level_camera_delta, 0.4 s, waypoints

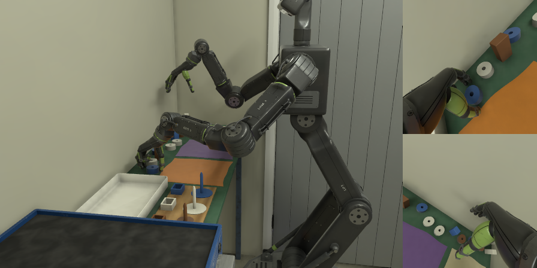R -106 275 1700, 0 100 0, -98 0 18, 96, tips 15 -12 123, 21 106 124, 4 106 125, -13 107 122, -28 104 102. L -203 511 1326, -1 100 1, 90 1 -43, 64, tips 15 -7 125, 23 -86 125, 6 -86 125, -10 -40 66, -22 -39 59. Base. Camera 532, -1 28 96, 100 2 0

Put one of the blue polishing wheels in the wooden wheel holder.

R500500500 L500503500500500500498t500497500i500503500m500502500r500500500l500500500 B500500500
